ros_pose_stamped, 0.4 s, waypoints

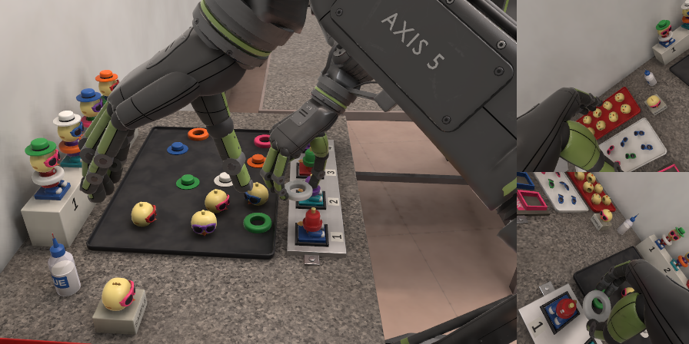R 385 7 94, -1 0 -100, 87 48 -1, 42, tips 15 18 124, 24 75 125, 6 75 125, -10 42 56, -22 42 51. L 498 309 302, 0 0 -100, -100 0 0, 96, tips 15 12 123, 21 -106 124, 4 -106 125, -13 -107 122, -28 -104 102. Base. Camera 398 653 530, 7 -84 -54, -100 -8 0
right_pose: {position: {x: 0.3850, y: 0.0068, z: 0.0944}, orientation: {x: -0.508, y: -0.861, z: 0.003, w: 0.002}}
right_gripper: {position: 0.0420}
right_thumb: {thumb_x: 0.0153, thumb_y: 0.0179, thumb_z: 0.1241}
right_index: {index_x: 0.0240, index_y: 0.0752, index_z: 0.1253}
right_middle: {middle_x: 0.0059, middle_y: 0.0746, middle_z: 0.1254}
right_ring: {ring_x: -0.0103, ring_y: 0.0422, ring_z: 0.0557}
right_little: {little_x: -0.0220, little_y: 0.0420, little_z: 0.0507}
left_pose: {position: {x: 0.4983, y: 0.3087, z: 0.3017}, orientation: {x: 0.707, y: -0.707, z: -0.001, w: 0.001}}
left_gripper: {position: 0.0960}
left_thumb: {thumb_x: 0.0150, thumb_y: 0.0120, thumb_z: 0.1231}
left_index: {index_x: 0.0211, index_y: -0.1056, index_z: 0.1242}
left_middle: {middle_x: 0.0040, middle_y: -0.1062, middle_z: 0.1253}
left_ring: {ring_x: -0.0126, ring_y: -0.1069, ring_z: 0.1215}
left_little: {little_x: -0.0281, little_y: -0.1044, little_z: 0.1022}
base: {forward: 0.0000, left: 0.0000, turn_left: 0.000}

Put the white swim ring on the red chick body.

right_pose: {position: {x: 0.3596, y: 0.0304, z: 0.0929}, orientation: {x: -0.497, y: -0.868, z: 0.000, w: 0.007}}
right_gripper: {position: 0.0273}
right_thumb: {thumb_x: 0.0162, thumb_y: 0.0295, thumb_z: 0.1222}
right_index: {index_x: 0.0236, index_y: 0.0685, index_z: 0.1244}
right_middle: {middle_x: 0.0059, middle_y: 0.0689, middle_z: 0.1241}
right_ring: {ring_x: -0.0106, ring_y: 0.0424, ring_z: 0.0556}
right_little: {little_x: -0.0215, little_y: 0.0420, little_z: 0.0505}
left_pose: {position: {x: 0.4982, y: 0.3089, z: 0.3019}, orientation: {x: 0.707, y: -0.707, z: -0.001, w: 0.001}}
base: {forward: 0.0000, left: -0.0001, turn_left: 0.000}
